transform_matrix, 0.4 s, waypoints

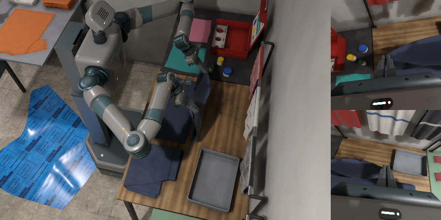R 598 -186 1119, 58 0 -81, 0 -100 0, 2. L 596 184 1004, 58 0 -81, 0 -100 0, 6. Base. Camera 671 -1045 2436, -14 52 -84, 97 23 -2
right matrix: 0.812 0.002 0.583 0.598 0.001 -1.000 0.002 -0.186 0.583 -0.001 -0.812 1.119; gripper: 0.002
left matrix: 0.815 0.001 0.580 0.596 0.003 -1.000 -0.002 0.184 0.580 0.003 -0.815 1.004; gripper: 0.006
base: 0.000 0.000 0.000

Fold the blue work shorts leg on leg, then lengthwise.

right matrix: 0.811 0.002 0.585 0.608 0.001 -1.000 0.002 -0.186 0.585 -0.001 -0.811 1.120; gripper: 0.000
left matrix: 0.810 0.001 0.587 0.605 0.003 -1.000 -0.002 0.184 0.587 0.004 -0.810 1.004; gripper: 0.007
base: -0.008 0.000 0.000
